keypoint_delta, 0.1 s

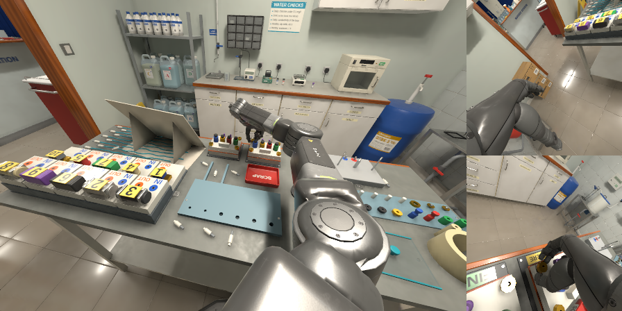R 122 463 710, 1 100 0, 86 -1 50, 27, tips 15 26 124, 24 68 125, 7 68 126, -10 40 66, -22 40 59. L -533 151 -310, 0 100 0, 75 -1 -67, 96, tips 15 12 123, 21 -106 124, 4 -106 125, -13 -107 122, -28 -104 102. Base. Head -48 38. Camera 538, 2 63 77, 100 -3 0

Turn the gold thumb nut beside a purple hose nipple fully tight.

R502500500517499487481500512t501500500i500499500m500498500r500500500l501499501 L501500500 B500500500
